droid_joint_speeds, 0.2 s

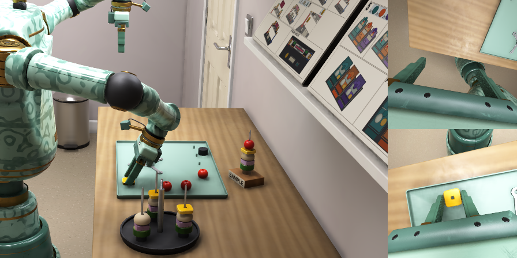R joints 93 29 -117 95 -96 88 -149, 370 -145 22, -45 0 -89, -3 100 1, 35. L joints 108 75 -75 124 163 -142 107, 348 342 302, 0 0 -100, 0 -100 0, 110. Torso joints 356. Base. Camera 312 -1795 771, 13 93 -34, 99 -12 5

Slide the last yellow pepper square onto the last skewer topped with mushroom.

[0.21, 0.20, -0.03, 0.19, 0.09, 0.07, 0.10, 0.77, 0.00, 0.00, 0.00, 0.01, 0.00, 0.00, 0.01, 0.00, 0.001, 0.000, 0.000, 0.00]
